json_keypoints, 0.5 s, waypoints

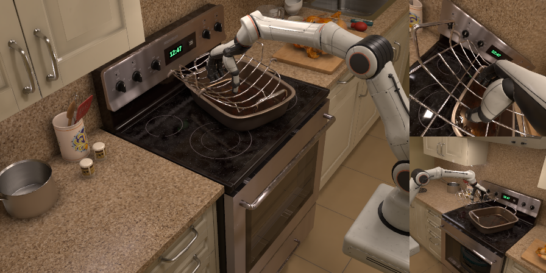R 807 -97 204, 0 1 -100, 98 -21 0, 89, tips 21 9 177, 30 119 178, 5 119 178, -18 118 172, -39 117 155. Camera -126 1177 1126, 51 -62 -59, -80 -60 -5
{"arm": {"points": [806.5, -97.7, 323.6, 753.4, -85.3, 203.7, 859.7, -108.0, 203.5], "thumb": [21.0, 9.0, 176.6], "index": [29.9, 119.5, 177.8], "middle": [5.4, 118.6, 177.7], "ring": [-17.7, 117.7, 172.4], "little": [-39.4, 117.1, 154.6]}}

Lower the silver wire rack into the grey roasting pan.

{"arm": {"points": [842.2, -218.0, 325.7, 798.2, -204.8, 205.3, 888.7, -229.8, 206.1], "thumb": [21.9, 34.0, 174.6], "index": [29.9, 106.2, 176.9], "middle": [5.5, 111.5, 176.7], "ring": [-17.7, 114.0, 171.9], "little": [-40.2, 116.2, 154.6]}}
